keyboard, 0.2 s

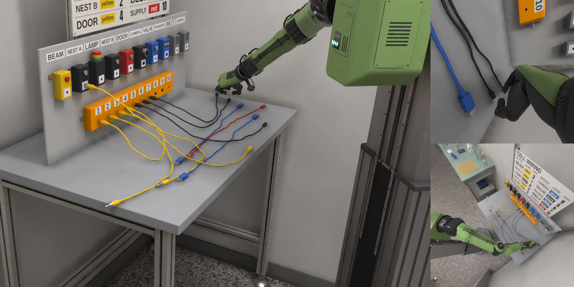R 97 642 1989, 16 74 65, -98 6 18, 9, tips 17 30 106, 18 64 108, 7 44 74, -10 40 66. Base. Camera 676, 2 40 92, 100 -6 0

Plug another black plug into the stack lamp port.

> f9 w1 q1 j1 x1
